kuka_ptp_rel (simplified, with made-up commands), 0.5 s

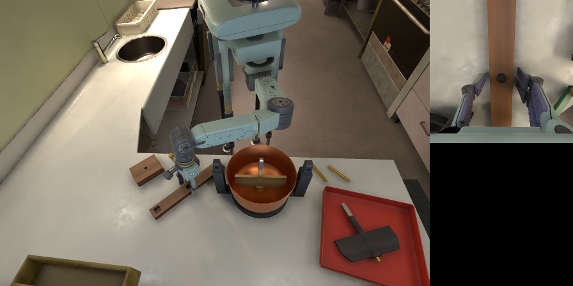R joints 2 104 83 79 80 91 -19, 668 -427 919, 7 -14 -99, -90 -44 0, 62. Torso joints 586. Base. Camera 1110 -326 1672, -63 4 -77, 21 97 -12

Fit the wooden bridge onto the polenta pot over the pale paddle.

PTP_REL {A1 0.11, A2 -0.02, A3 0.02, A4 -0.28, A5 -0.15, A6 0.16, A7 0.13}
GRIP(32.9)
